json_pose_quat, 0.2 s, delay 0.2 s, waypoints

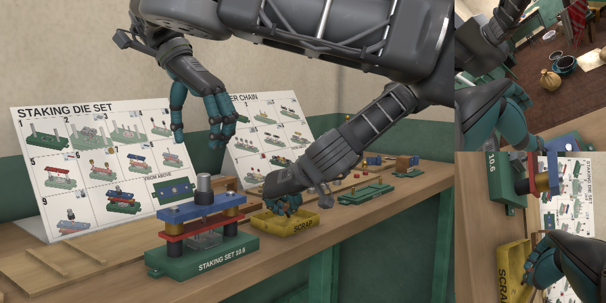R 537 65 42, 39 -56 -73, 82 58 0, 6, tips 15 36 124, 21 56 125, 3 58 125, -12 52 122. L 475 336 234, 1 0 -100, 95 30 1, 60, tips 15 -9 124, 21 -84 125, 4 -84 125, -13 -85 122. Base. Camera -165 759 354, 78 -60 -18, -61 -80 0
{"right": {"position": [0.537, 0.065, 0.042], "rotation": [0.328, 0.427, 0.825, -0.172], "gripper": 0.006, "thumb": [0.015, 0.036, 0.124], "index": [0.021, 0.056, 0.125], "middle": [0.003, 0.058, 0.125], "ring": [-0.012, 0.052, 0.122]}, "left": {"position": [0.475, 0.336, 0.234], "rotation": [0.002, 0.592, 0.806, 0.004], "gripper": 0.060, "thumb": [0.015, -0.009, 0.124], "index": [0.021, -0.084, 0.125], "middle": [0.004, -0.084, 0.125], "ring": [-0.013, -0.085, 0.122]}, "base": [0.000, 0.000, 0.000]}

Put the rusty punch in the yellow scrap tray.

{"right": {"position": [0.532, 0.072, 0.022], "rotation": [0.327, 0.427, 0.825, -0.173], "gripper": 0.000, "thumb": [0.014, 0.051, 0.119], "index": [0.021, 0.051, 0.123], "middle": [0.005, 0.051, 0.121], "ring": [-0.012, 0.053, 0.122]}, "left": {"position": [0.457, 0.352, 0.252], "rotation": [0.003, 0.501, 0.866, 0.002], "middle": [0.004, -0.085, 0.125]}, "base": [-0.001, 0.000, 0.000]}
